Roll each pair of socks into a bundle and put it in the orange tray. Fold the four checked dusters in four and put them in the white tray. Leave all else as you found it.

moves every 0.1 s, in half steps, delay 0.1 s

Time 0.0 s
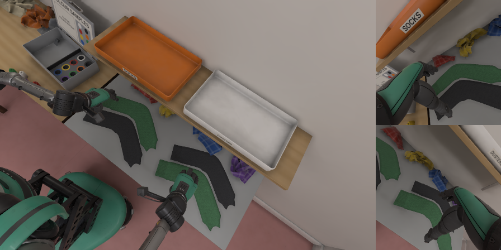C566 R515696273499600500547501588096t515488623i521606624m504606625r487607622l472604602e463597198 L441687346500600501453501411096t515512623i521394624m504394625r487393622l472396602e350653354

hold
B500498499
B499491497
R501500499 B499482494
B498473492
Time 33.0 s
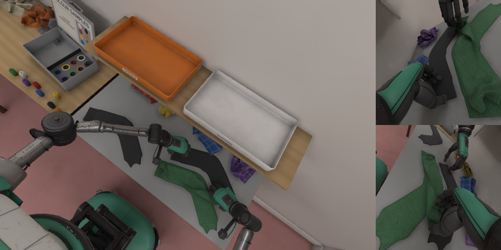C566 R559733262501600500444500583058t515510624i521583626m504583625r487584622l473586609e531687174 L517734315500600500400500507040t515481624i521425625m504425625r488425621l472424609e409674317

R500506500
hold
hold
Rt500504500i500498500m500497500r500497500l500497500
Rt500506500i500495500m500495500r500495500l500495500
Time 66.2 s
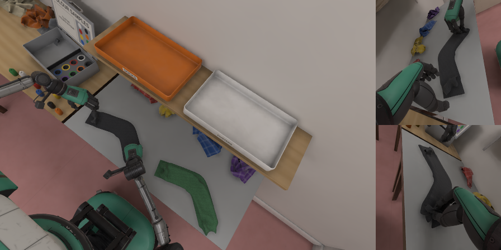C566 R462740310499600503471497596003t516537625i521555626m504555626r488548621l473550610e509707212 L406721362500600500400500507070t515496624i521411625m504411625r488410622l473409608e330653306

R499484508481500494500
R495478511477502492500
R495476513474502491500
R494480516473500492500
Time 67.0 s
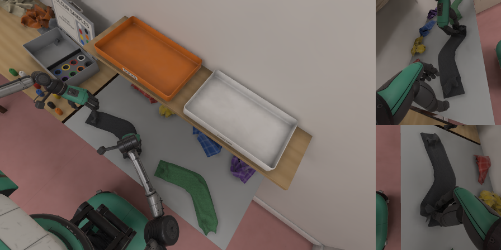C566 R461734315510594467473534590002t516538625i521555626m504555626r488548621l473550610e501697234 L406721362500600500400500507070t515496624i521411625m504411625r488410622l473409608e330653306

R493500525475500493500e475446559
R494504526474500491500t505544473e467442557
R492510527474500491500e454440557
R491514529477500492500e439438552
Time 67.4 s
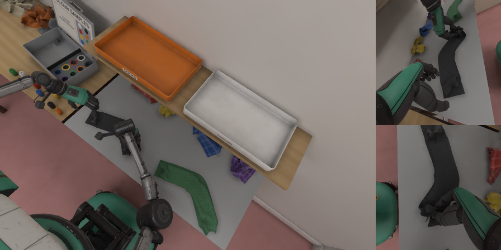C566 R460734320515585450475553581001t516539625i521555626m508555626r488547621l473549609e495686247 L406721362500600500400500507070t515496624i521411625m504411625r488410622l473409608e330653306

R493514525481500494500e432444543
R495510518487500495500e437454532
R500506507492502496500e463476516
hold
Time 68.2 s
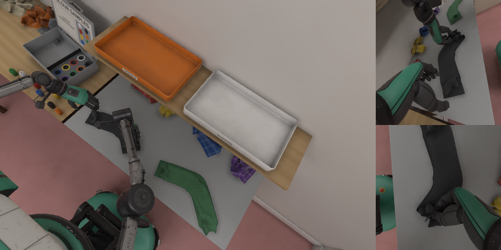C566 R458736324519576438478565573001t516539625i521555626m508555626r488547621l473549609e480673257 L406721362500600500400500507070t515496624i521411625m504411625r488410622l473409608e330653306

R498496501504500502500t499495499i500515501m496515501r499522503l498519503e516498499
R503498500504500502500t498471500i499527500m498528500r500538501l499531501e519496499
R503496500503500500500t499463500i498531498m499525499r500529499l501528499e514496500
R500496500503500500500i499521498m499517499r501516498l501518498e513496501
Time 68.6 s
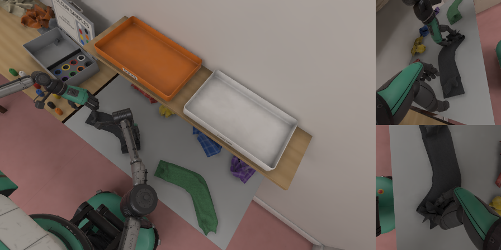C566 R458736325518578440477563575034t515524625i522573627m505574627r487577624l470574612e482673257 L406721362500600500400500507070t515496624i521411625m504411625r488410622l473409608e330653306

R498496501503500500500t500489499i500513498m499513498r501508498l502511497e513496498
R498498501503500500500i500510499m499511499e512498499
R501500502503500500500t500501500i500508499m499509499r500502499e512498499
R503500500503500500500i500507500e513496498
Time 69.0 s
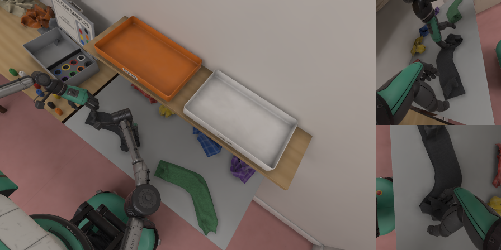C566 R458735325518580442477560576067t515505624i521586625m504588624r488588622l473587610e485672257 L406721362500600500400500507070t515496624i521411625m504411625r488410622l473409608e330653306

R502498499503500500500m500505500e512494499
R500498500502500503500m500503501l500502499e510494498
R501500502502500503500i501503500e509494499
R500500500503500500500m500500501e510494500
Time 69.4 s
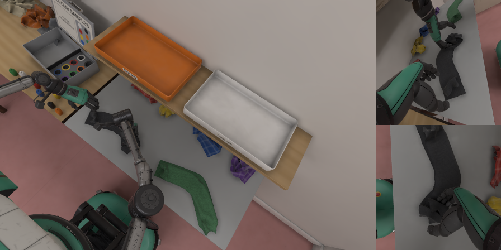C566 R458734325517581444476558578070t515506624i521590625m503592624r487588621l473587610e488671257 L406720362500600500400500507070t515496624i521411625m504411625r488410622l473409608e330653306

R498498501503500500500i501501500m501499501e510494500
R498496501503500500500e510494500
R500496500503500500500i500500501m501498500
R500496500503500500500i500499501m500498500
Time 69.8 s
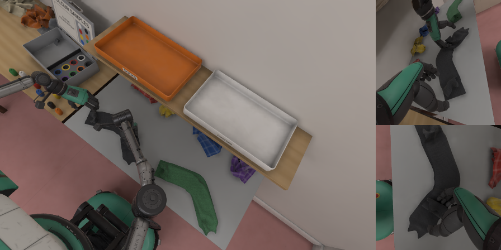C566 R458734325517583446476556579070t515506624i522591625m504590626r487588621l473586610e490670257 L406721362500600500400500507070t515496624i521411625m504411625r488410622l473409608e330653306

R500494500503500500500i500497500m500497500
R500496500504500502500
hold
R500498500
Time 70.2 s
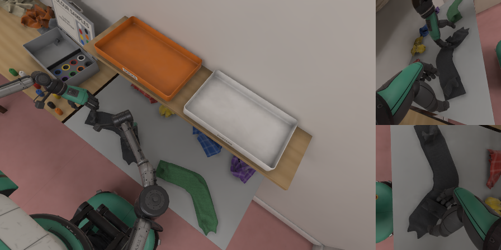C566 R458733326516584448476554580067t515506624i521588625m504588626r487588621l473586610e493670256 L406721362500600500400500507070t515496624i521411625m504411625r488410622l473409608e330653306

hold
hold
R500498500
R502488499507500503500
R500476497515500504500e542490487
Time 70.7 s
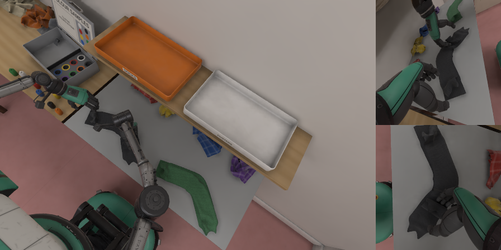C566 R458733326516584448475554580067t515506624i521588625m504587626r487588621l473586610e493670256 L406721362500600500400500507070t515496624i521411625m504411625r488410622l473409608e330653306

R503468493521500505500
R504464488525500507500
R504468485527500510500
R505474482527500510500
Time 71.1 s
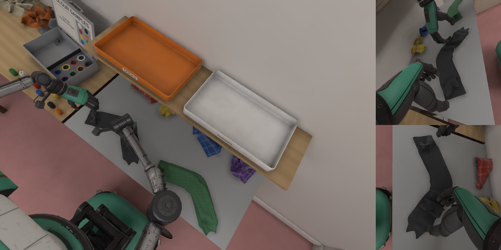C566 R458728325513590459474543586067t515506624i521588625m504587626r487588621l473586610e504668251 L406721362500600500400500507070t515496624i521411625m504411625r488410622l473409608e330653306

R507478478526500509500
R507480478526500509500
R507480478527500510500
R507482478526500509500
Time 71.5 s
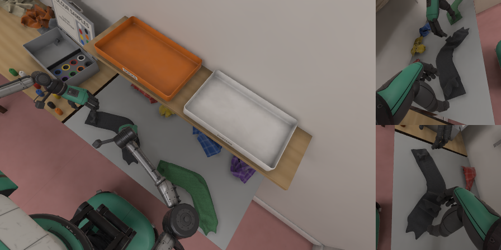C566 R459722322506598481472520594067t515506624i521588625m504587626r487588621l473586610e517671242 L406721362500600500400500507070t515496624i521411625m504411625r488410622l473409608e330653306

R506486481522500507500
R504488485516500506500
R501494492510498503500
R500498497
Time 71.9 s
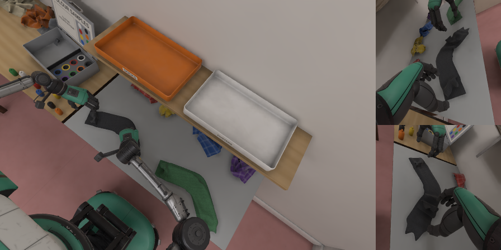C566 R460718318501600498471502596067t515506624i521588625m504587626r487588621l473586610e524673233 L406721362500600500400500507070t515496624i521411625m504411625r488410622l473409608e330653306

R500500500500500500500
hold
Rt500503500i500497500m500497500r500497500l499502499
R501506494t500509500i500491500m500492500r500491500l499496499e505498497
R501512487501500502500t500513500i500487500m500488500r500488500l499493499e508502490
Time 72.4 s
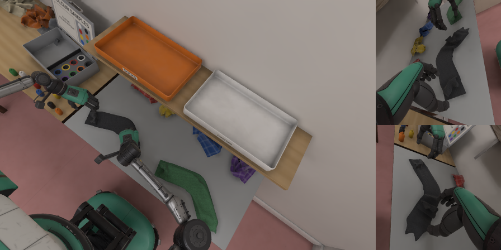C566 R460718318501600500471500596065t515506624i521587625m504587626r487587621l473586610e525674232 L406721362500600500400500507070t515496624i521411625m504411625r488410622l473409608e330653306

R502518482t500512500i500488500m500488500r500488500e510508483
R501522477503500500500t500510500i500488500m500487499r500488500l500492499
R503524476504500502500t500509500i500495500m500494500r500495500l500495500
R501524477t500502500i500495500m500495500r500496500l500495500
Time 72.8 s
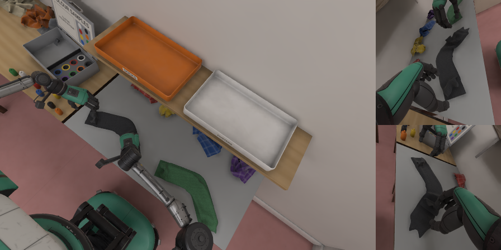C566 R460721315500600501471499596040t515519624i521574625m504574626r487574621l473579609e527675229 L406721362500600500400500507070t515496624i521411625m504411625r488410622l473409608e330653306

R501526480503500500500t500503500l500495500
R501528484t500503499m500498499l500496500
R500530490t501513497i499493498m500496498
R501532494t500501500i500499500m499500500
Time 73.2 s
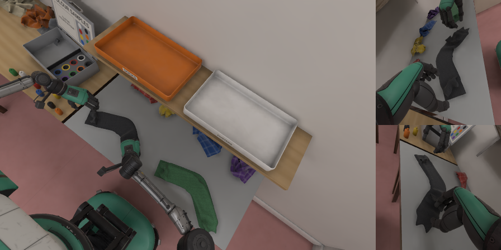C566 R461727311499600503471497596028t515525624i521568625m504567625r487569621l473571609e528678224 L406721362500600500400500507070t515496624i521411625m504411625r488410622l473409608e330653306

R500532497t500506499i500496499m500498500
R500532500t499494502i500504501m500502501
R500526500
R500520500t500495501
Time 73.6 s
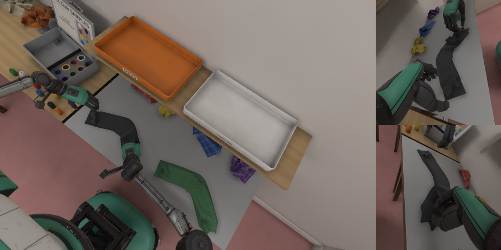C566 R461735310499600503471497596019t515531623i521564625m504565625r487568621l473570609e527681223 L406721362500600500400500507070t515496624i521411625m504411625r488410622l473409608e330653306

hold
R500504500
hold
hold
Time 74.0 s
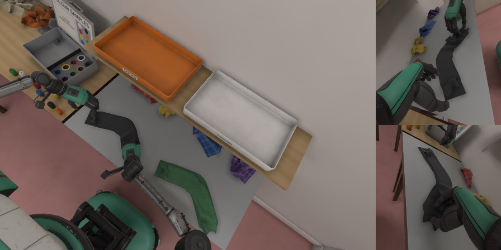C566 R461738310499600503471497596026t515526624i521567625m504567625r487568621l473570609e526683222 L406721362500600500400500507070t515496624i521411625m504411625r488410622l473409608e330653306

hold
R500502500
R500506500
R500508500
R500508500
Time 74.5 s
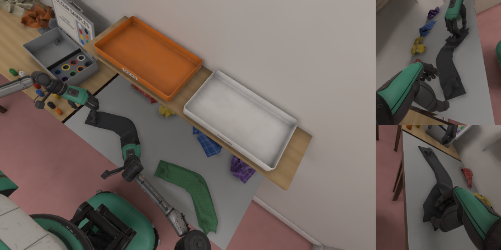C566 R461739310499600503471497596026t515526624i521567625m504567625r487568621l473570609e526683222 L406721362500600500400500507070t515496624i521411625m504411625r488410622l473409608e330653306

R499508498
R499508498
R500508500
R500500500
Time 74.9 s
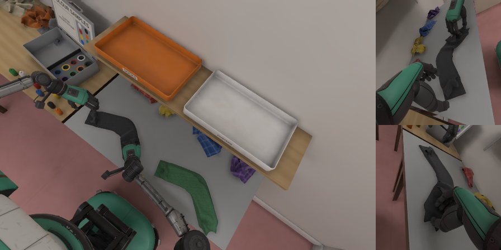C566 R461740310499600503471497596026t515526624i521567625m504567625r487568621l473570609e526684222 L406721362500600500400500507070t515496624i521411625m504411625r488410622l473409608e330653306

hold
R500500500
hold
hold
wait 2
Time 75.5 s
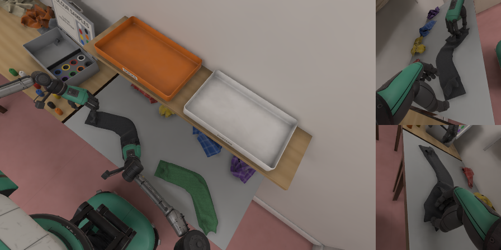C566 R461740310499600503471497596026t515526624i521567625m504567625r487568621l473570609e526684222 L406721362500600500400500507070t515496624i521411625m504411625r488410622l473409608e330653306

R500502500
hold
R500504500t500501500
hold
hold
R500506500
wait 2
Rt500502500i500498500m500498500r500498500l500498500
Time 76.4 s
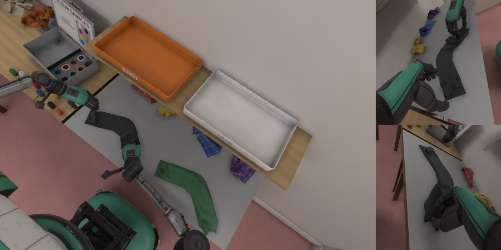C566 R461740310499600503471497596026t515526624i521567625m504567625r487568621l473570609e526684222 L406721362500600500400500507070t515496624i521411625m504411625r488410622l473409608e330653306

R502504499t500505500i500495500m500495500r500496500l500495500
Rr500496500
Rt500504500i500495500m500495500r500496500l500495500
Rt500504500i500495500m500495500r500496500l500495500
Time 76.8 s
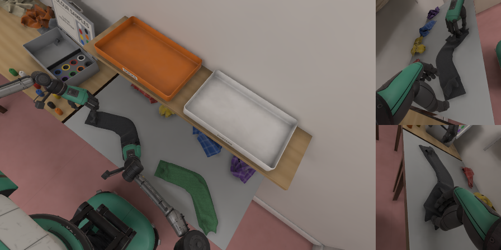C566 R461740310499600503471497596017t515530624i521563625m504563625r487564621l472565609e526684222 L406721362500600500400500507070t515496624i521411625m504411625r488410622l473409608e330653306

R500506500t500504500i500495500m500495500r500496500l500495500
Rt500504500i500495500m500495500r500496500l500495500
Rt500504500i500495500m500495500r500496500l500495500
Rt500504500i500495500m500495500r500496500l500495500
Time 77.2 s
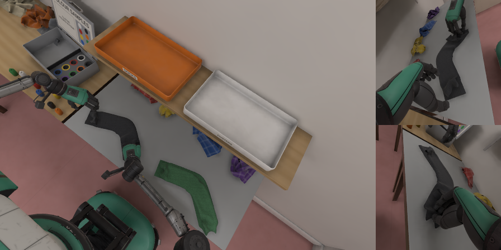C566 R461740310499600503471496596007t515535624i521557626m504557625r487560621l472559609e526684222 L406721362500600500400500507070t515496624i521411625m504411625r488410622l473409608e330653306

R500504497t500504500i500494500m500495500r500495500l500495500
Rt500504500i500494500m500495500r500495500l500495500
R502506499t500505500i500494499m500494500r500495500l500494500
Rt500506499i500494498m500494499r500495500
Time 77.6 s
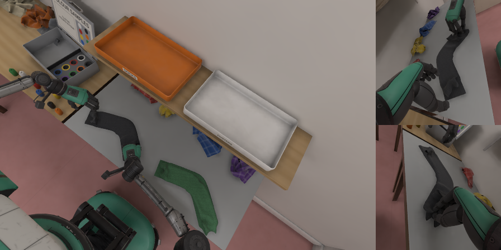C566 R461740310499600504471496596000t515537625i521552626m504552626r487554621l472553609e526684222 L406721362500600500400500507070t515496624i521411625m504411625r488410622l473409608e330653306

Rt501508498i500494498m500497499r500494500l501497500
Rt503525490i498485494m501493496
Rt505540479i497477489m501489493
Rt507545473i498473486m501487492
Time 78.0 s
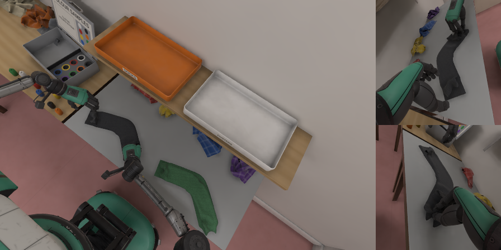C566 R460740310499600503471496596000t514538625i519551626m504550626r487547622l472549609e526684222 L406721362500600500400500507070t515496624i521411625m504411625r488410622l473409608e330653306

hold
hold
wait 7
R498492501494500499500
R497480507489500498500
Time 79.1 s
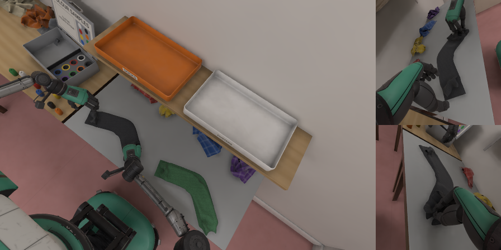C566 R461740310499600503471497596000t514540624i521550626m504549625r487547621l473549609e526684222 L406721362500600500400500507070t515496624i521411625m504411625r488410622l473409608e330653306

R495468518485500496500
R493462525483500493500
R487462531481500494500
R486468536481500494500
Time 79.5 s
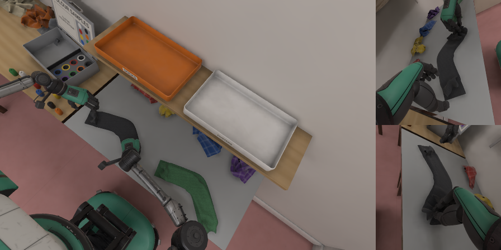C566 R460733313503600491471510595000t514540624i521550626m504549625r487547621l473549609e523680230 L406721362500600500400500507070t515496624i521411625m504411625r488410622l473409608e330653306

R487476541481500494500
R487484544484502494500
R486494546487502495500
R484504548488500496500
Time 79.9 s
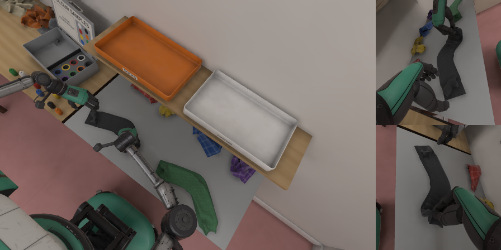C566 R457729322506597477472524593000t514541624i521550626m504549625r487547621l473549609e514675242 L406721362500600500400500507070t515496624i521411625m504411625r488410622l473409608e330653306

R485512545488500496500
R486518539490500497500e446480538
R489520532493500497500e456474531
R494516526496500498500
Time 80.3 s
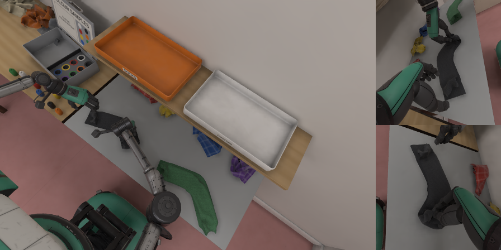C566 R454732331509594468472533590000t514541624i521550626m504549625r487547621l473549609e502672251 L406721362500600500400500507070t515496624i521411625m504411625r488410622l473409608e330653306

R498508514499500498500
hold
R500500500
hold
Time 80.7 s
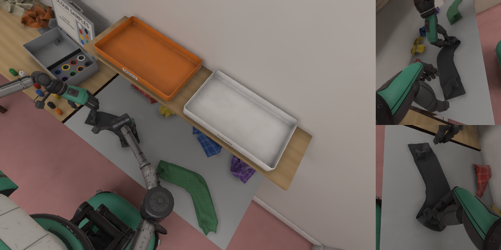C566 R453734334509594467473534590000t514541624i521550626m504549625r487547621l473549609e497670254 L406721362500600500400500507070t515496624i521411625m504411625r488410622l473409608e330653306

hold
R497502507504498499500
R496506515508496501500
R495508518510496503500
R496508515508496501500
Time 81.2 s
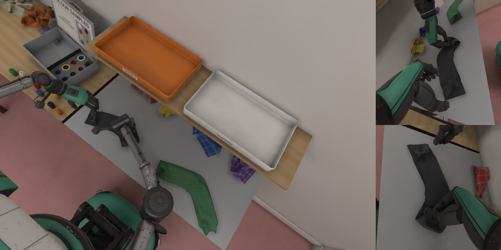C566 R453734335510595469472532590000t514541624i521550626m504549625r487547621l473549609e496670254 L406721362500600500400500507070t515496624i521411625m504411625r488410622l473409608e330653306

R497504510
hold
R500500500501500502500
hold
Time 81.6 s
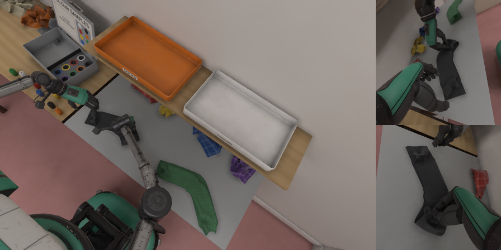C566 R452736338510596474469528591000t514541624i521550626m504549625r487547621l473549609e495671255 L406721362500600500400500507070t515496624i521411625m504411625r488410622l473409608e330653306

hold
hold
R498498501504498502500t506538478i497477488m501490494r500502500l499502500
R498498504510498503500t503518491i499493496m501502498r500509501l498509501
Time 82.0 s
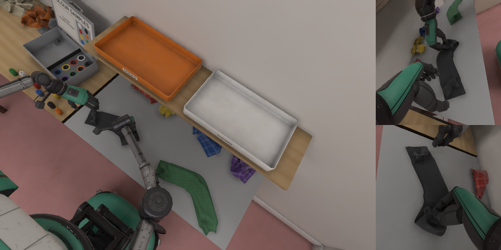C566 R452736338509596474469527591000t514541624i521550626m504549625r487547621l473549609e495671254 L406721362500600500400500507070t515496624i521411625m504411625r488410622l473409608e330653306

R497498507510498503500t502493500i500512501m500516501r500521502l498521501
R497498507510498503500t501482501i499518501m501517501r499517501l500517500
R496498508511498505500t502479501i499520499m501517500r501509499l501511499
R497498510510498503500t500486501i500511499m501508500r500506499l502506499
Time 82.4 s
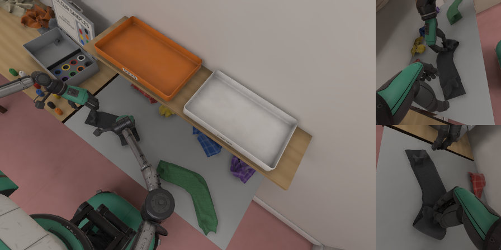C566 R451736339507598481467520592010t515536624i521560626m503562626r487564623l471566610e498672253 L406721362500600500400500507070t515496624i521411625m504411625r488410622l473409608e330653306

R496498512510498503500t500496500i500503499m501503500
R496500512511498505500i500498500r500503500
R496500512509498506500
R495500513508498504500t500501500i500499500
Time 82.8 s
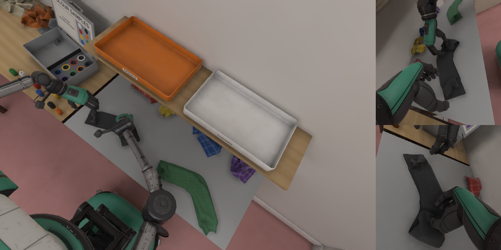C566 R451735342505599488465513593032t515523624i521570625m504570625r487570622l473572609e499673252 L406721362500600500400500507070t515496624i521411625m504411625r488410622l473409608e330653306

R495500513510498503500
R495500513510498503500
R496500515511498505500
R494498516511498505500
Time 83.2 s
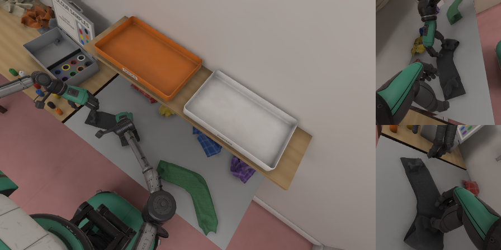C566 R450736345502600494464506593030t515524624i521569625m504570625r488570622l473572609e498674252 L406721362500600500400500507070t515496624i521411625m504411625r488410622l473409608e330653306

R497500517510500503500
R496500515510500503500
R496500508
hold
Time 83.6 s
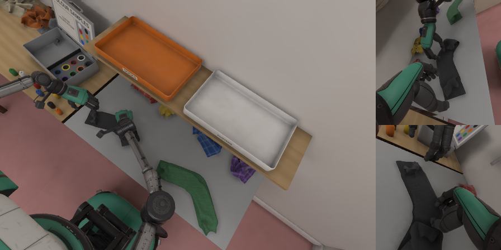C566 R449736349499600502463497593030t515524624i521569625m504570625r488570622l473572609e497676252 L406721362500600500400500507070t515496624i521411625m504411625r488410622l473409608e330653306

hold
hold
R501486502503498500500t500494500i500506500m500505500r500506500l500506500
R500472503504498502500t500489500i500512500m500511500r500511500l500511500
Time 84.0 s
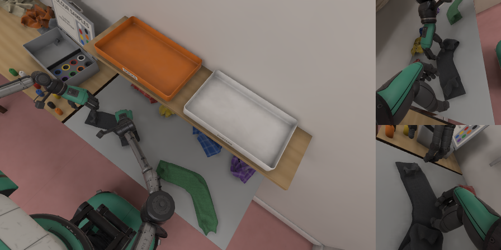C566 R448735350499600503463497593030t515524624i521569625m504570625r488570622l473572609e497676252 L406721362500600500400500507070t515496624i521411625m504411625r488410622l473409608e330653306

R502462496507500503500t500486500i500514500m500514500r500513500l500513500e525486494
R504460485508500504500r500510500
R509462471510498503500l500504500
R512470462511496505500
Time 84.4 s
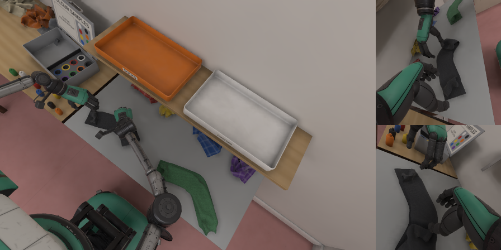C566 R449727348497600509462490592058t515510624i521584625m504584625r487584622l472586609e502674250 L406721362500600500400500507070t515496624i521411625m504411625r488410622l473409608e330653306

R515474455511496505500
R516476452509496506500
R513480459509496506500
R510486469508498504500
